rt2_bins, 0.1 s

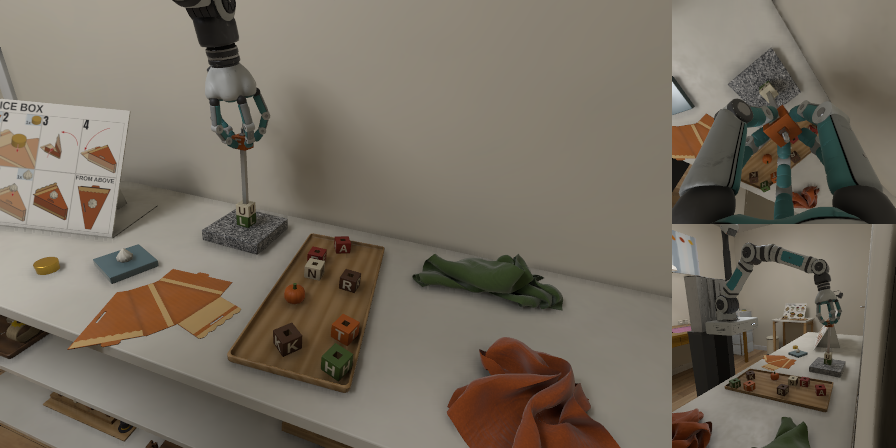R 727 -88 244, 21 -10 -97, -12 -99 7, 35, tips 0 -26 147, 23 -8 147, 15 21 146, -15 21 147, -24 -8 146. Base. Camera 34 -447 431, 87 17 -45, 23 -97 7

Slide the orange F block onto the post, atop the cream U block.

0 128 128 126 125 119 128 222 128 128 128 128 128 128 128 128 128 128 128 128 128 128 128 128 128 128
